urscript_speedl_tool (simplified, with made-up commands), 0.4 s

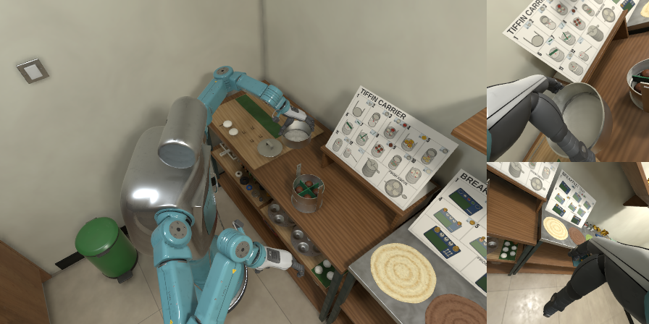R 24 895 355, 0 100 0, 100 0 -4, 96, tips 15 -12 123, 21 106 124, 4 106 125. L 150 965 995, 0 100 -3, -99 -1 -13, 96, tips 15 25 117, 21 -116 118, 4 -115 120. Base. Camera 1947, -6 75 65, 100 9 0

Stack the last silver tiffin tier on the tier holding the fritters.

right: speedl(in_tool([0.000, 0.000, 0.000, 0.00, 0.00, 0.00]), a=5)
right: rq_move(0)
right: set_thumb([0.000, 0.000, 0.000])
right: set_index([0.000, 0.000, 0.000])
right: set_middle([0.000, 0.000, 0.000])
left: speedl(in_tool([0.232, -0.003, -0.046, 0.00, 0.01, -0.31]), a=5)
left: rq_move(0)
left: set_thumb([0.000, 0.000, 0.000])
left: set_index([0.000, 0.000, 0.000])
left: set_middle([0.000, 0.000, 0.000])
set_base([0.000, 0.000, 0.000])
